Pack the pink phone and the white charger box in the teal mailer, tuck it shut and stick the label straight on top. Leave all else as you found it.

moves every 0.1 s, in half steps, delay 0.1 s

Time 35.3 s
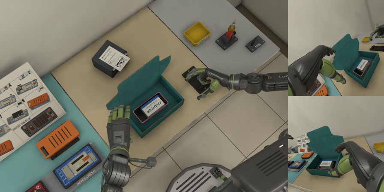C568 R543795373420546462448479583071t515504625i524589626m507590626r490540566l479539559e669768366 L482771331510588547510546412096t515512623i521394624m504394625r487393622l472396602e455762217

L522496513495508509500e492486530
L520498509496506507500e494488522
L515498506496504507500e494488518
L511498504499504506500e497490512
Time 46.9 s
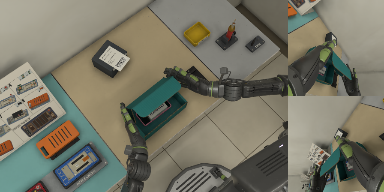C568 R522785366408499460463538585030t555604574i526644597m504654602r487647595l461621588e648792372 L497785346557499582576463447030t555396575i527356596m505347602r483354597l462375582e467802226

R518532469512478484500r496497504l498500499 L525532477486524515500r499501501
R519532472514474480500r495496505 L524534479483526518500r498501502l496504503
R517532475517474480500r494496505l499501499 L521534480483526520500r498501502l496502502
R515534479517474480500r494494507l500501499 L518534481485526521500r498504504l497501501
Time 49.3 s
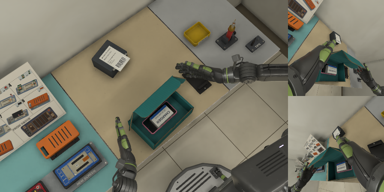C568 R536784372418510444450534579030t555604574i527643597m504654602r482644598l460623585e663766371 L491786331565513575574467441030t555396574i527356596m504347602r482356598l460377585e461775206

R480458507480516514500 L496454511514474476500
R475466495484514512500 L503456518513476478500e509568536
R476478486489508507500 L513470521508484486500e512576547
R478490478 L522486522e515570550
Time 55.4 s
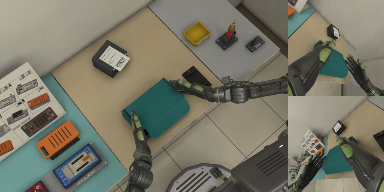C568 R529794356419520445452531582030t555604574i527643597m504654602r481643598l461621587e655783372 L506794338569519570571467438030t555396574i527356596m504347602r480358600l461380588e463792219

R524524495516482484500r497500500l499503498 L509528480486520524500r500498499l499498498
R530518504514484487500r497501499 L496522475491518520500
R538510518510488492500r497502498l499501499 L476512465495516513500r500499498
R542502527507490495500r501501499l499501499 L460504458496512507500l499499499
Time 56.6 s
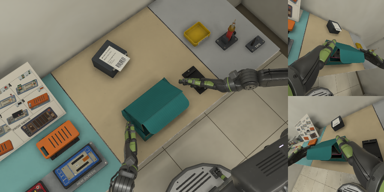C568 R543801361436541434439525575030t555604574i527643597m504654602r482645597l460622585e665767370 L498801324576541550562475425030t555396574i527356596m504347602r483358601l460378585e460772207

R503456483498500499500 L499446497487520514500
R503440479497500498500 L501436503482526519500
R503434474 L501446510481528521500
R503430471497498498500 L497464521482528519500e477494572
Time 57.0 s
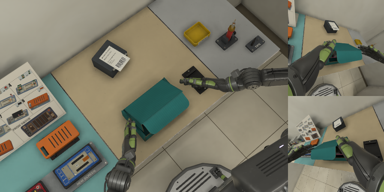C568 R544794358437540434439527575030t555604574i527643597m504654602r482645597l460622585e666765369 L498793324578551537555474421030t555396574i527356596m504347602r483358601l460378585e458770212

R501426470496498495500 L495482532482528519500
R500428468494498494500 L495498541481528521500
R498432464491498495500e483482513 L495510548482528519500
R490442455488496493500 L494518554483528520500
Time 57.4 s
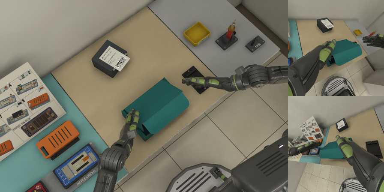C568 R545779352438541433440531574030t555604574i527643597m504654602r482645597l460622585e665762370 L497789329574566512541469414030t555396574i527356596m504347602r483358601l460378585e453769229

R481454449485496489500 L493522556482526522500
R471478446483496485500 L494528559481526521500
R466502448481496484500 L493530559482526519500
R463520448481496484500 L495532560483528520500
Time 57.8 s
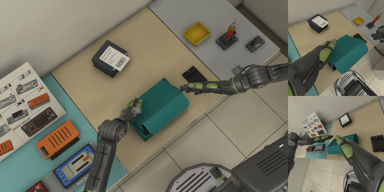C568 R541770342443539427441543569030t555604574i527643597m504654602r482645597l460622585e656761377 L495794341564576488528462412030t555396574i527356596m504347602r483358601l460378585e454769252

R464528451481496484500 L495532560482528522500
R469532459483496485500e441510521 L498536555482526522500
R475536467486496487500 L504540544484524519500
R483538478492498493500 L514538515490516513500
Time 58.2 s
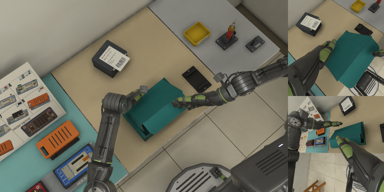C568 R534775332450534421445559560030t555604574i527643597m504654602r482645597l460622585e641763383 L494802353547581465516453413030t555396574i527356596m504347602r483358601l460378585e461766274

R493538489 L520532486499506506500
R494538499 L513522478507502504500
R492538507501500498500 L505512484511500504500
R485536517 L502510492517502507500
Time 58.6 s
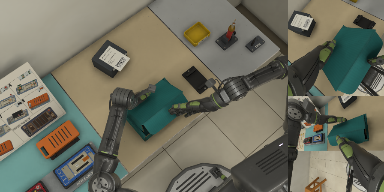C568 R532784330451533419447562557030t555604574i527643597m504653602r482645598l460622585e637767383 L496810353539583459512452413030t555396574i527356596m504347602r483358601l460378585e463768277

R480530523 L501516494517502510500
R479528525 L502516492517502510500r499498497
R479528525m502504496 L502518489519504511500r500498497
R484526519 L503522488521506512500i500501501m501501501r500498497
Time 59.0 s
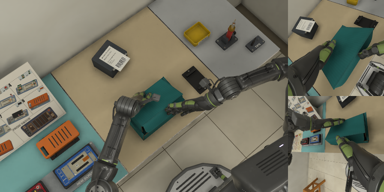C568 R528790334452533419447563557027t555604574i526641599m503649607r482645598l460622585e636771383 L496813352532590470515464408030t555396574i527356596m503346601r482356599l460378585e460770271

R490522513i501504496m503507492 L504528486524506514500i500502502m503502503r502499498e486512460
R495516509i503507492m503507491 L505530487526508515500m504503504r502499498
R497510505i504509490m502507491 L504530489526508515500r503500498
R498504503i505510489m502506493 L502532489526510515500m504503504r503500498
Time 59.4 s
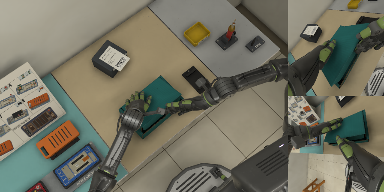C568 R526795335452533419447563557025t555604574i524637604m504650605r482645598l460622585e635773383 L495818351521597487515484402032t555396574i527355594m502343598r481355598l460378585e458773263

R500502500m502505493 L501534491525510517500m505503504r503500497
R506500494i505509490m501505494 L500534493525510517500m504504504
R511498490m501504495 L500532493521510515500t499500500m504504505r502501498
R507496495i504507491 L501526494512508512500t499500502i501503505m503504504r499500501
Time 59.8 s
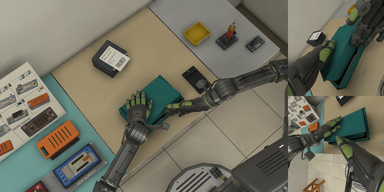C568 R527796334452533419447563557029t555604574i526641600m505654600r482645598l460622585e636774383 L494823352509599507511506401031t555395573i526354593m504344599r484356597l460378585e457779255

Ri504506491m501502497 L502518492i501504505m502506505r499501502
Li502505507m502505504r499502504
Ri504505493m500501499 Lt502503503m502505505r499500501
R502494504i504506492m500500501 L502514492496502502500t502503504i502506506m501505505
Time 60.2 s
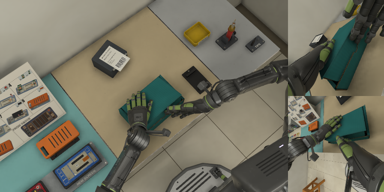C568 R528796333452533418447564556031t555604574i526644597m505656598r482645598l460622585e637774382 L493825352504599515508514401028t554394572i526355595m505347601r483356598l460378585e457781253

R515488497503502502500i504505492m500501499 L499522495502504508500t503503504i502506507
R533480496502504501500i504505491m500498502 L495530497509506512500t503503505i503506506m501505505
R550470510496510500500i503504494m499497503 L493534496513508517500i503504505m500504505
R562462529490518497500i498500500m499497503 L492532498515508518500t502503504i502505505m500504505
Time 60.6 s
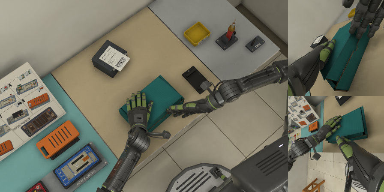C568 R531795333451533419448563557033t555604574i530647593m505656599r482645598l460622585e640772382 L492827353500598521506520402029t556396574i527356596m506348602r482355598l460378585e457783251

R564460545487522495500i497498502 L492532498515506518500t500502503m499505505
R561460547487524495500i497497504 L491532499515506518500t501502503i501506506m499504505
R550466541487520495500i499497504 L488534500513506517500i501504504
R537474531489516496500 L488532500512506516500t501501501
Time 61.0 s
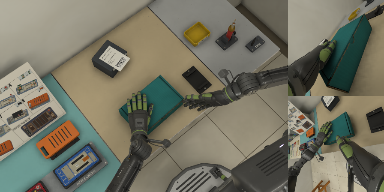C568 R544787341440528425460570559031t555604574i527646594m504653602r482645598l460622585e658765375 L490831354490593536498536407030t556397576i527357597m505348603r482355598l460378585e459789246

R519484518 L490528497506504510500i502503503m500502502
Lt502502502m500501501
Li502503503
Lm501500501
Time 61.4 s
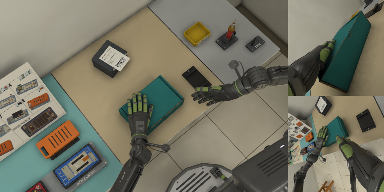C568 R549783346435526428465574558030t555604574i527644597m504653602r482645598l460622585e665762371 L489832355486589544493544410027t554395573i527357597m504348604r482355598l460378585e461793243

Lt503504504
Lm501501501
Lt504504505m501500500
R496500500 Lt502504505
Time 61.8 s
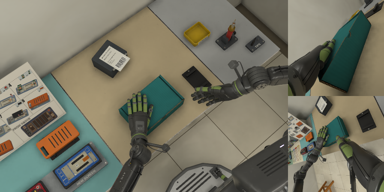C568 R549784346435526428465574558030t555604574i527644597m504653602r482645598l460622585e665762371 L489832355486589544493543410028t555395573i527357597m504348604r482355598l460378585e461793243

Lt503504505
hold
Lt507506505m500500499
Lt504505506m500500499
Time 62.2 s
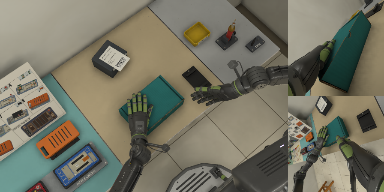C568 R549784346435526428465574558030t555604574i527644597m504653602r482645598l460622585e664762371 L489832355486589544493543410028t555395573i527357597m505347603r482355598l460378585e461793243

Rt503498501i499498502m500500501 Li501503504m500499498
Rt519481512i498490511m500494507r500498502 Lm500499497
Rt522453530i496477520m500480516r502489510l502498504 Lt504505505i500503503m500499497
Rt500425544i495469522m500463520r504479517l505493508 Li500502502m500499496
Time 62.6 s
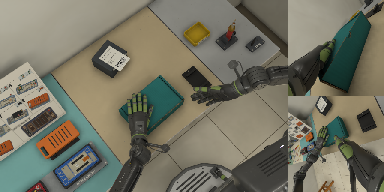C568 R549784346435526428465574558035t567594580i526638603m504650606r482644599l460622585e664762371 L489832355486589544493544410028t555395574i527357597m504348604r482355598l460378585e461793243

Rt456410540i496477515m500465515r504474518l509487514 Lt505506506m500498495
Rt445429521i498484508m500477508r503480511l509486513 Lt505506505i500503503m500497494
Rt458458504m500488503r502483507l507489509 Lt505506506m500499499
Rt482481497m500494501r501489504l503495504 Lt504506506m500502504
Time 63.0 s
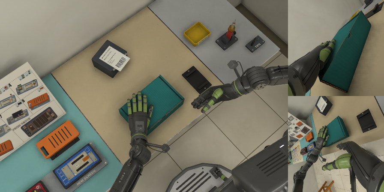C568 R549784346435526428465574558096t530499626i521609623m504611625r487615618l470609599e664762371 L489832355486589544493544410030t555396573i527357597m504346599r482355598l460378585e461793243

Rt492493498l502498502 Lt505506506m500502504
R488490512499502497500t493511500i500488501m500487499r500486501l501491505 L495510497490496501500m500500501
R470472531497506498500t495511501m500488500e469496521 L495492501481492493500t504505506e487466530
R454456552495508497500t497514500i500487500m500488500r500489500 L493478505473490487500i500502502
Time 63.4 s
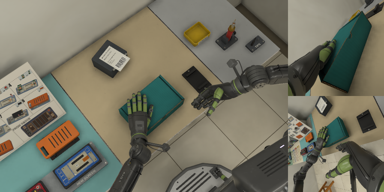C568 R547782348435526429466574558089t516495624i521599626m504600625r488600622l472600604e663762372 L489832355487590542495541409030t556398575i528357597m504347602r482355598l460378585e460792243

R445450563493510496500t499511500i500488500m500488500r500488500l501490504 L493466508470490485500t501503504
R443446566493510496500t500512500i500487500m500488500r500488500l501489503 L495456504470488480500t499498499i499501501
R444444564493510496500t500513500i500487500m500488500r500488500l500489502 L498450496473488479500t497496496i499499499
R445444563493512496500t500511500i500488500m500488500r500488500l500488500 L500450488475488479500t497495495i499498498
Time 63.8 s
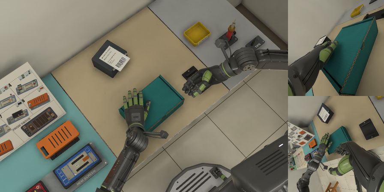C568 R535772362431525432472578556059t515510624i521583625m504585625r488585622l473587610e651762379 L488825355498598521507521403032t558400579i527359599m504346602r482355598l460378585e457782251

R442444563492512498500t500510500i500490500m500488500r500488500l500490500e429478526 L499452478475486479500
R441452565490514497500t500508500i500495500m500495500r500495500l500491500 L497454473477486480500
R437466568490518494500t500502500i500497500m500495500r500495500l500496500 L496456467477486480500i500499499
R435488564486522492500t500499500i500501500m499500500l500497500 L496456467477486480500t501500500
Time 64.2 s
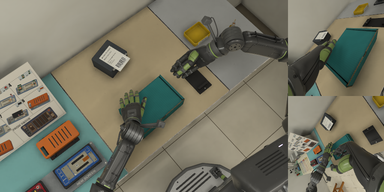C568 R522761376426522437480582553036t515522624i521572625m504573625r488574622l473575609e636758384 L489815350512599504518502402030t556396575i526357597m504346602r482355598l460378585e455774254

R433512558483526490500t500503500i500497500m500497500 L496456467475484479500
R438538552482528492500t500502500i500499500m500499500 L496456467476484477500
R446558540482528492500t500505499i500497500m500498500 L497458466478486478500e497470498
R451572532480530491500t500501500i500501500 L497458466477486480500t498499500
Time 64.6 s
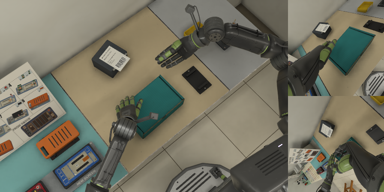C568 R508766389417521449495590544033t515523625i521570625m504571625r488571622l473573609e622757387 L488806343528595489528481406030t557397575i527357597m504346602r482355598l460378585e454768254

R455576525481530489500 L496458467477486480500
R459582522481528489500t500499500i500501500 L497468473482490483500
R459582522480528491500t500499500m500501500 Lt501500500
R456582523480530491500e450520494 L502494497
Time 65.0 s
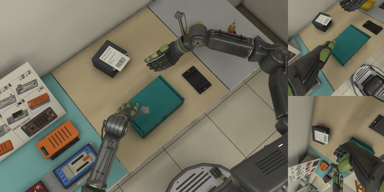C568 R498783396409521464510595530032t515524624i521571625m504570625r488571622l473573609e613762386 L488798337542589480532465412030t556396575i527357597m504346602r482355598l460378585e453763253

R456580523481530489500
R456578523481528489500 Lt499500500
R456580523481528489500 Lt498499500
R459578522483528490500
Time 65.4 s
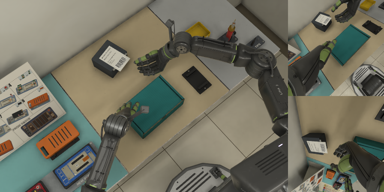C568 R487801402405525481523597511033t515523624i521571625m504571625r488571622l473573609e601767384 L488798337541589479532464412031t558397574i527357597m504346602r482355598l460378585e453763253

R463572520483526490500 Lt500499500
R473554514485520494500 L501498498t500500499
R487522506 Lt501500500
Lt499500500
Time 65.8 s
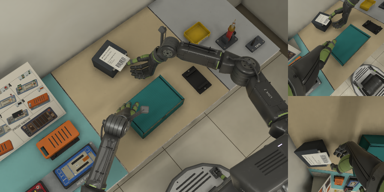C568 R480815406405529493529596496033t515523624i521571625m504571625r488571622l473573609e588772380 L488798337541589479532464412030t557397574i527357597m504346602r482355598l460378585e453763253

hold
hold
hold
hold
R504496500
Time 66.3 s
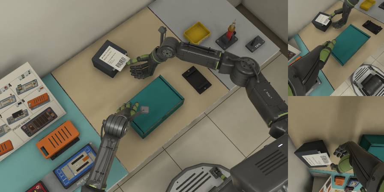C568 R480815406404529493529596496033t515523624i521571625m504571625r488571622l473573609e588772379 L488798337541589479532465412030t556396574i527357597m504346602r482355598l460378585e453763253

Lt501500500
Lt500500501
hold
Lt499500500
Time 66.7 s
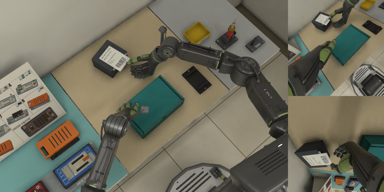C568 R480815406404529493529596496033t515523624i521571625m504571625r488571622l473573609e588772380 L488798337541589479532464412030t557396574i527357597m504346602r482355598l460378585e453763253

R499498497t500505500i500495500m500495500r500495500l500496500 Lt501500500
R487504502500500507500 Lt500500499
R474510505501500514500i500495500m500495500r500495500l500495500
R468512511499500518500t500504500i500495500m500495500r500495500l500495500
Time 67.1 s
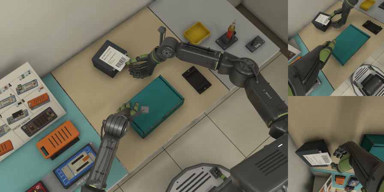C568 R478815407404525493526597496024t515527624i521566625m504567625r488567622l472569609e587773379 L488798337541589479532465412030t556396574i527357597m504346602r482355598l460378585e453763253

R469508517499500518500t500504500i500495500m500495500r500495500l500495500
R483504513500500512500t500504500i500495500m500495500r500494500l500494500
Rt500504500i500495500m500495500r500494500l500494500
Rt500504500i500495500m500495500r500494500l500494500
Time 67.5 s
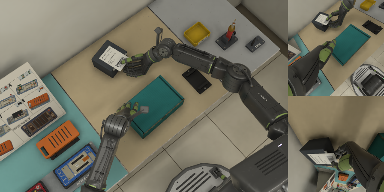C568 R472817410402516493516599496014t515532624i521561625m504561626r488560622l472563610e581777375 L488798337542589479532464412030t556396574i527357597m504346602r482355598l460378585e453763253

Rt500504500i500495500m500494500r500494500l500494500
Rt500504500i500495500m500494500r500494500l500494500
Rt500504500i500495500m500494500l500495500
Rt500505500i500495500
